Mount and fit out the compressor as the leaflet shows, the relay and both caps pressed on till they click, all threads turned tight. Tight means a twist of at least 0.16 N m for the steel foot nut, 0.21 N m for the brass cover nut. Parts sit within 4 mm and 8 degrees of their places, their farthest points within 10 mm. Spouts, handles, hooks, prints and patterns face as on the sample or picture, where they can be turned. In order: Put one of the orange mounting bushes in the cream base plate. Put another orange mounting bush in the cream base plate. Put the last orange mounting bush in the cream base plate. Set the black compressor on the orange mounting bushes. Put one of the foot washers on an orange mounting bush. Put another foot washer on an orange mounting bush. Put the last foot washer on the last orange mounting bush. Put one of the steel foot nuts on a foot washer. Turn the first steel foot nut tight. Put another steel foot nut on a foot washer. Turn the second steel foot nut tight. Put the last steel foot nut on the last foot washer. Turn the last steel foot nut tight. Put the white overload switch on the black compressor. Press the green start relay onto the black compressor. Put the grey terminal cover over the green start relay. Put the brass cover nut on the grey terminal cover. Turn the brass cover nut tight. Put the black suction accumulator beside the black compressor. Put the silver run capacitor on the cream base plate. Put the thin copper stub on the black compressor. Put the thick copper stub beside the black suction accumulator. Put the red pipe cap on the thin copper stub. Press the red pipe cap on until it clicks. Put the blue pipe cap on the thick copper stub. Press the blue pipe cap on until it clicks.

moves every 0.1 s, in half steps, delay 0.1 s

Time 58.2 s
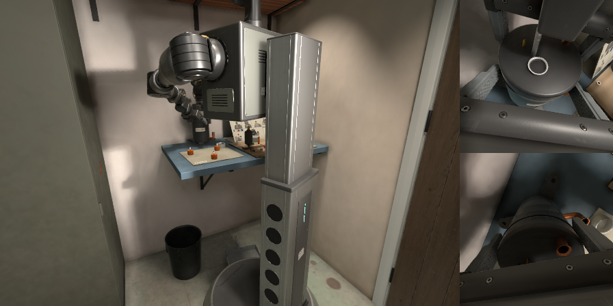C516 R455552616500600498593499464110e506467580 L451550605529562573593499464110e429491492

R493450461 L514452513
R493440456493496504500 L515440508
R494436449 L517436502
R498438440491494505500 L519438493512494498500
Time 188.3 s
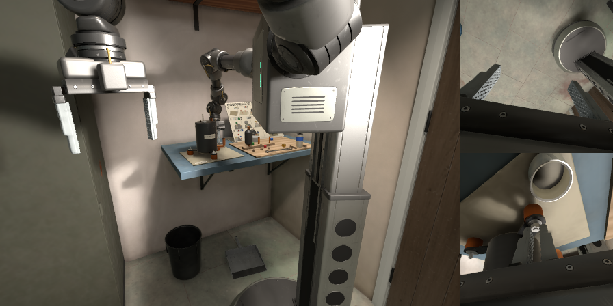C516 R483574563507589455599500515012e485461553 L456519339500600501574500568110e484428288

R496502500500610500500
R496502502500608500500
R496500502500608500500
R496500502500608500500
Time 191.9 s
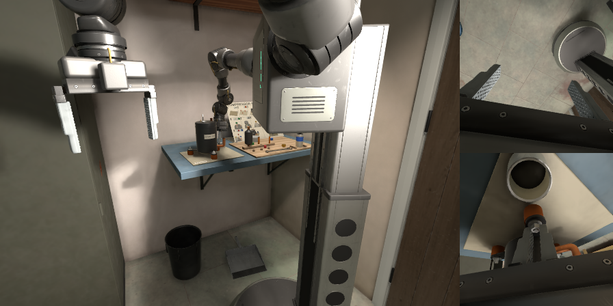C516 R483575563490589456598500478012e493458558 L456519340500600500574500568110e484428288

R496500502500606500500
R496500502500606500500
R499500503500600500500
R499500503500588500500e523488506
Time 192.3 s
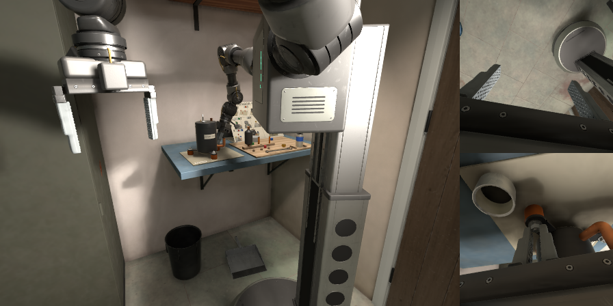C516 R482575563462589476554500416012e504452563 L456519339500600500574500568110e484428288

R499500503500566500500
R500500500500540500500
R500500500500518500500
R500500500500506500500
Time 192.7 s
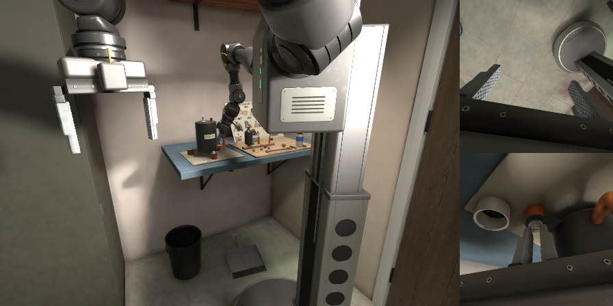C516 R482575564455589501499501400012e507451563 L456519339500600500574500568110e484428288

hold
hold
R500500500500500500510
R500500500500500500509
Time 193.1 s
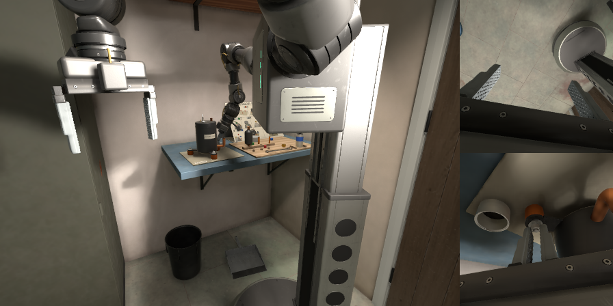C516 R482575564455589502496501400012e507450563 L456519339500600500574500568110e484428288

hold
hold
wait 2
R500500500500496500500
R499500498500482500500
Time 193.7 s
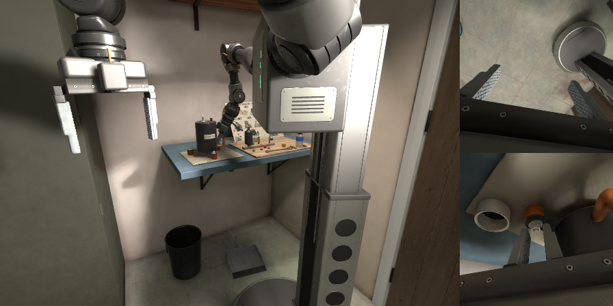C516 R482575564455589502496500400021e507450563 L456519340500600500574500568110e484428288

R501500497500464500500
R501500497500436500500
R501500497497410499500
R501500497497394499500
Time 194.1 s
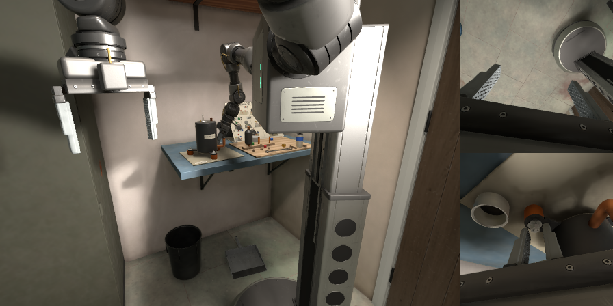C516 R482575563456589491520501402021e507451563 L456519339500600500574500568110e484428288

R503500496500392500500
R503500496500390500500
R504500498500390500500
R504500498500390500500
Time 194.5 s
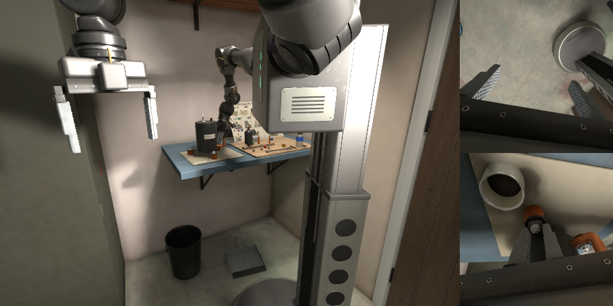C516 R482575563471589466576500434021e499455561 L456519340500600500574500568110e484428288

R504498498500392500500
R504498498499400498500
R504500498499412498500
R502500499498434501500
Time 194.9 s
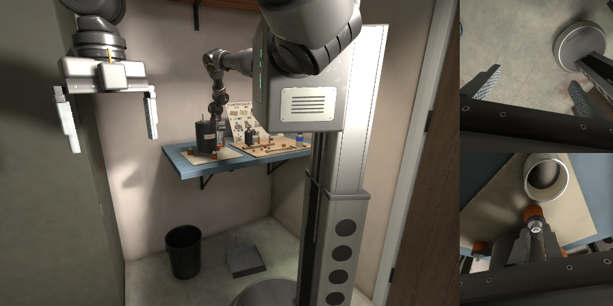C516 R483575563503589455600500505021e483461553 L456519340500600500574500568110e484428288

R503500501498458501478
R503500501500480500500
hold
hold
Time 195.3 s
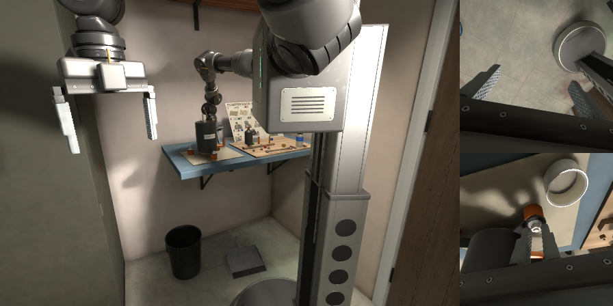C516 R483575563522589460589500547013e475465546 L456519339500600500574500568110e484428288

R500500500500504500500
R500500500500518500500
R498500501500536500500
R497500499500566500500
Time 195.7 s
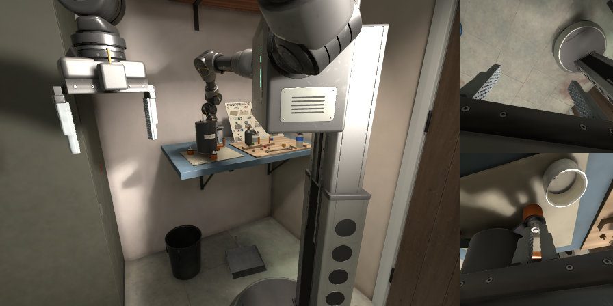C516 R483575563520589459590500543013e476464547 L456519339500600500574500568110e484428288

R497500499503590501500
R496500502503606501500
R496500502500610500500
R496500502500608500500
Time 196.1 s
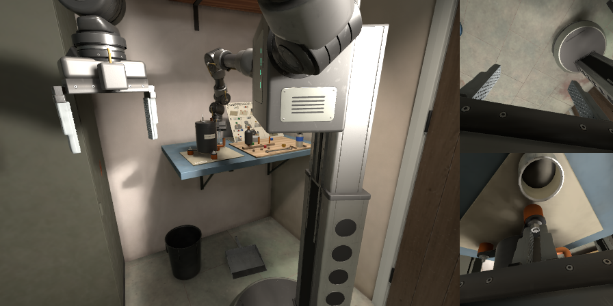C516 R483575563499589455600500497013e489459556 L456519340500600500574500568110e484428288

R497500504500608500500
R499500503500608500500
R499500503500606500500e548478516
R499500503500598500500
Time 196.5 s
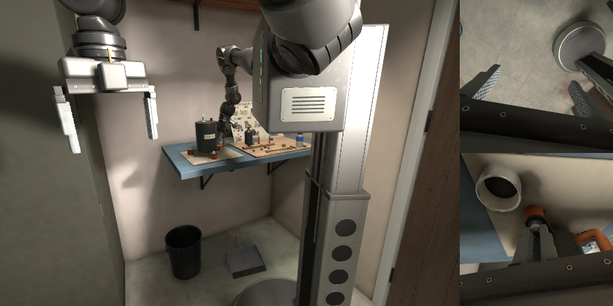C516 R482575563464589472562500421013e503453562 L456519339500600500574500568110e484428288

R501500502500588500510
R501500502500566500508
R503500501500542500500
R502500499500518500500
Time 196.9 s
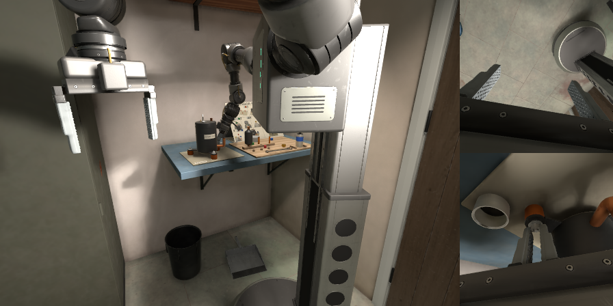C516 R482575564455589499504501400017e508451564 L456519340500600500574500568110e484428288

R500500500500502500500
R500500500500484500500
R500500500500464500500
R499500498499434498500
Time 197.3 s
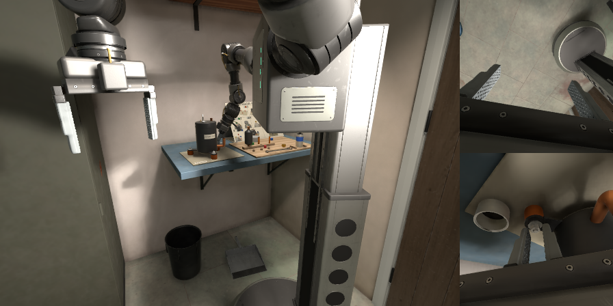C516 R482575564455589501500501400021e508451564 L456519339500600500574500568110e484428288

R500500496499408498500
R503500496499394498500
R503500496498392501500
R501498497498390501500
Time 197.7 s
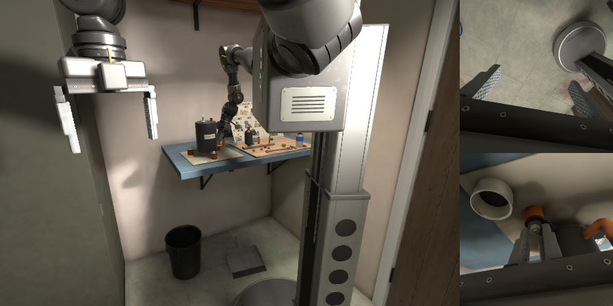C516 R482575563463590476554500416021e504453563 L456519340500600500574500568110e484428288

R504500498500392500500
R504500498500392500500
R504500498499394498500
R504498498499398498500
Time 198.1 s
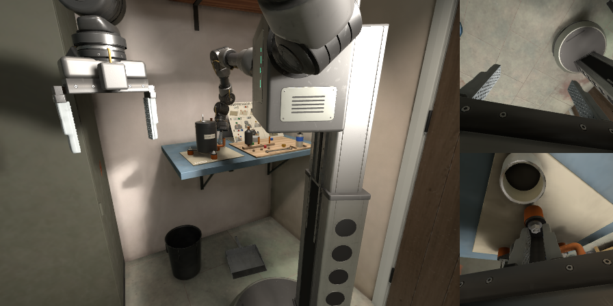C516 R483575563490589456597500477021e492458558 L456519340500600500574500568110e484428288

R504500498500412500500
R502500499500434500500
R503500501500458500479
R503498501500480500500
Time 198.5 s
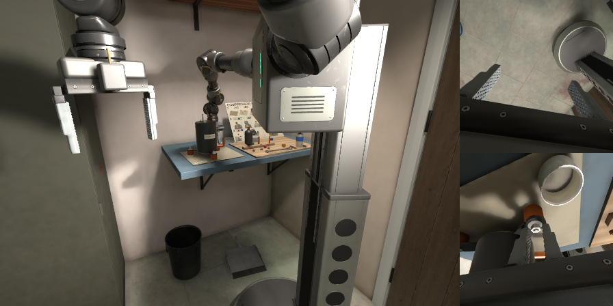C516 R483575563518589458592499539021e477464548 L456519339500600500574500568110e484428288

hold
R500500500
R500500500500504500500
R500500500500518500500
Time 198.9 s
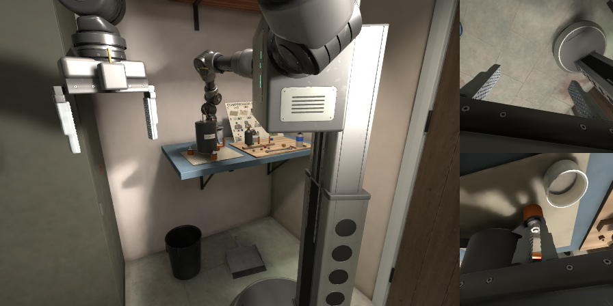C516 R483575563522589460588499547013e475464546 L456519340500600500574500568110e484428288

R498500501500536500500
R497500499501566502500
R498500501501590502500
R496500502501604502500e593466558
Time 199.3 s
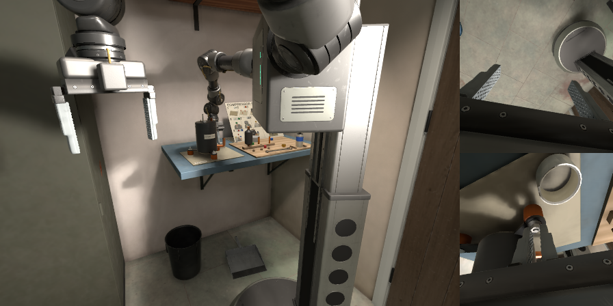C516 R483575563515589457595499531013e481462551 L456519339500600501574500568110e484428288

R496500502500608500500
R496500502500610500500
R497500504499608498500
R499500503499606498500
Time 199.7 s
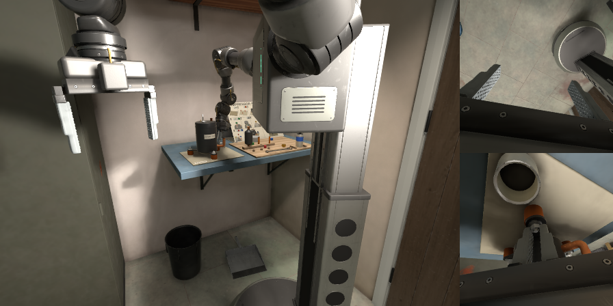C516 R482575563481589459591500459013e499456561 L456519339500600501574500568110e484428288

R499500503499606498500
R499500503500602500500
R501500502500588500500
R501500502497564499500
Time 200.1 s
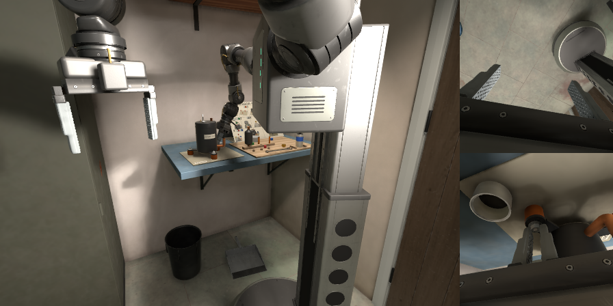C516 R482575563457589487529501404013e508452564 L456519339500600500574500568110e484428288

R503500501497540499500
R502500499497520499500
hold
hold
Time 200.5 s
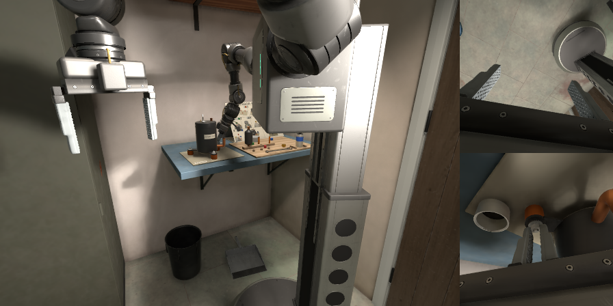C516 R482575564455589502497501400013e508451564 L456519339500600500574500568110e484428288

hold
hold
R502500499500500500510
R502498499500500500508
hold
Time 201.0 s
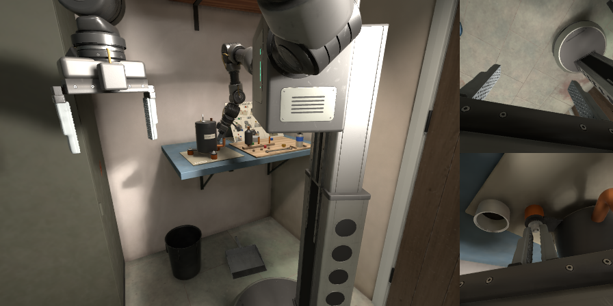C516 R482575564455589502495500400013e509451564 L456519340500600500574500568110e484428288

hold
hold
hold
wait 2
R500500500500490500500
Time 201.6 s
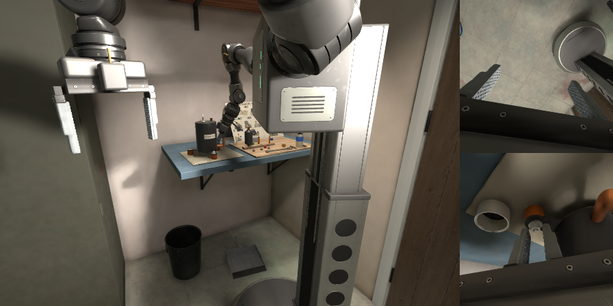C516 R482575564455589502495500400021e508451564 L456519340500600500574500568110e484428288

R502500499500474500500
R501502497500448500500
R501502497500422500500
R501500497500402500500
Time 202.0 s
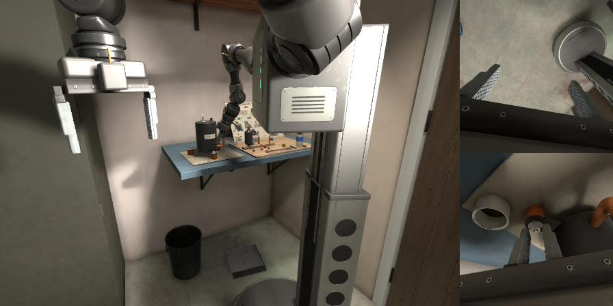C516 R482575563455589494514500401021e508451564 L456519339500600500574500568110e484428288

R501498497500392500500
R501500497499390498500
R503500496499390498500
R504500498500390500500
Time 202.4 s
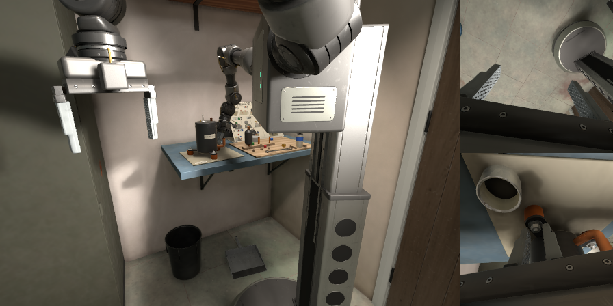C516 R482575563471589466576500435021e501454562 L456519340500600500574500568110e484428288

R504498498498392501500
R504500498500398500500
R504500498500404500500
R502500499500422500500
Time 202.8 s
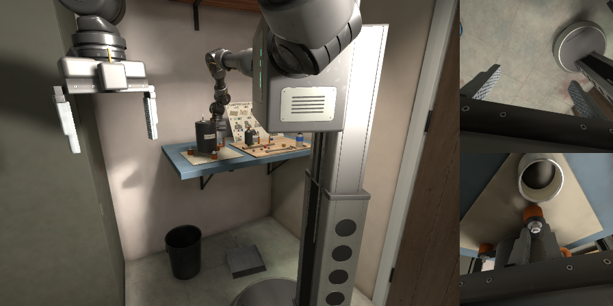C516 R483575563502589455600500505021e486460555 L456519340500600500574500568110e484428288

R502498499499446498500
R503498501500470500479
R503500501500488500500
hold
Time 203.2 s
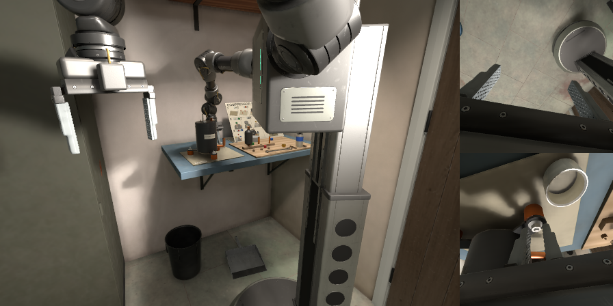C516 R483575563521589460589500546018e476464546 L456519339500600500574500568110e484428288

hold
R500500500500510500500
R500500500500526500500
R499500498500552500500
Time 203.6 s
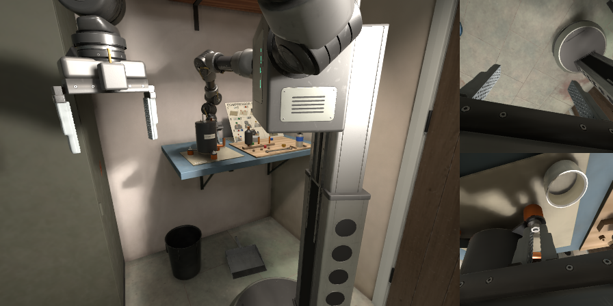C516 R483575563521589460589500545012e476464547 L456519339500600500574500568110e484428288

R497500499500580500500e576474555
R497500499500600500500
R498500501501606502500
R498500501501606502500
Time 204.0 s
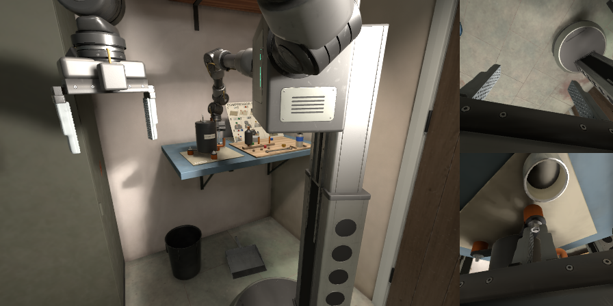C516 R483575563499589455600499496012e489459556 L456519340500600501574500568110e484428288

R496502502500608500500
R496502502500610500500
R499502503500608500500
R499502503500604500500
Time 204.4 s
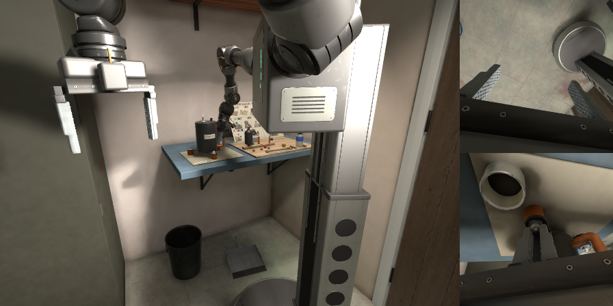C516 R482575563467589469569500428012e504454563 L456519339500600501574500568110e484428288

R499502503499596498500
R501502502499580498510
R501500502499554498509
R502500499499530498500
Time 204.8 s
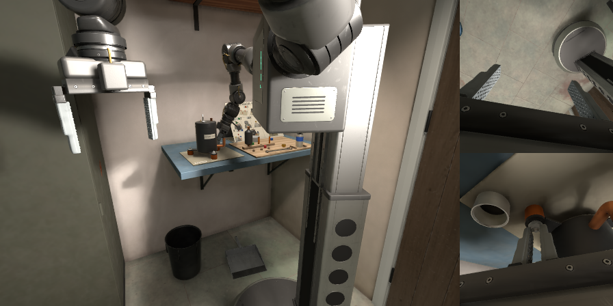C516 R482575564455589496509501400012e509451564 L456519339500600500574500568110e484428288

R502500499
R502500499500494500500
R502500499500474500500
R501502497499448498500
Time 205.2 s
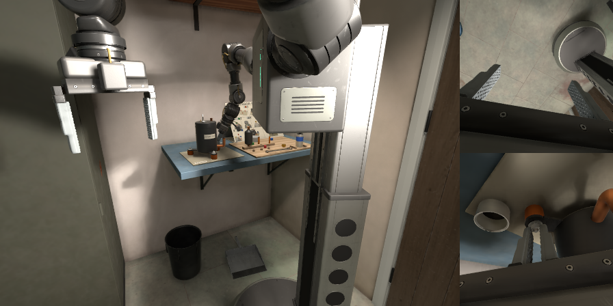C516 R482575564455589502497500400012e509451564 L456519340500600500574500568110e484428288

R501500497499420498500
R501500497500400500500
R501500497498392501500
R501500497498392501500
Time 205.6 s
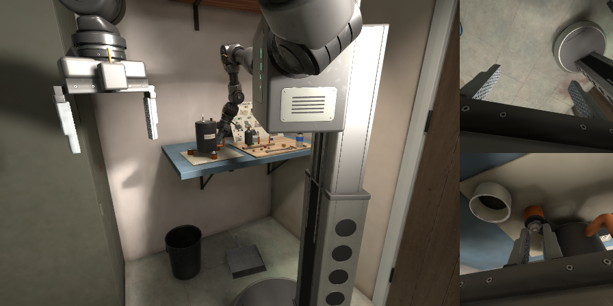C516 R482575563460589480546500411021e506452563 L456519339500600500574500568110e484428288

R504498498500392500500
R504498498500390500500
R504500498500390500500
R504500498499396498500
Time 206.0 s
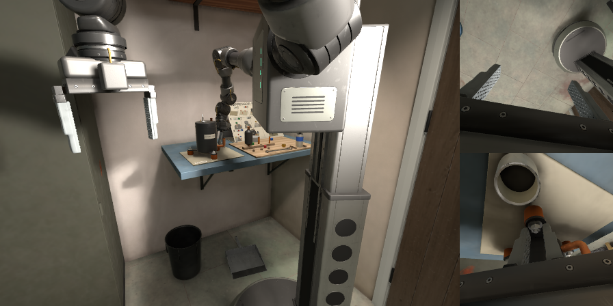C516 R483575563481589459591500459021e495457559 L456519340500600500574500568110e484428288

R504500498499404498500
R502500499500422500500
R502500499500446500500
R502500499500470500478
